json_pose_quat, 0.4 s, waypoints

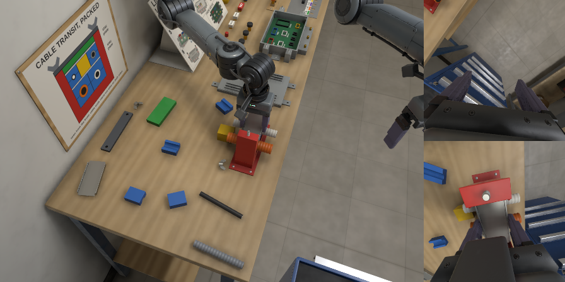R 365 -81 115, 4 5 -100, 58 81 6, 57. L 611 197 276, 0 0 -100, 0 100 0, 94. Base. Camera 925 -366 894, -56 15 -81, 27 96 0
{"right": {"position": [0.365, -0.081, 0.115], "rotation": [0.010, 0.305, 0.952, 0.030], "gripper": 0.057}, "left": {"position": [0.611, 0.197, 0.276], "rotation": [0.000, 0.000, 1.000, 0.000], "gripper": 0.094}, "base": [0.000, 0.000, 0.000]}

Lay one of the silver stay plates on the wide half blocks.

{"right": {"position": [0.365, -0.081, 0.103], "rotation": [0.010, 0.305, 0.952, 0.029], "gripper": 0.047}, "left": {"position": [0.610, 0.197, 0.276]}}
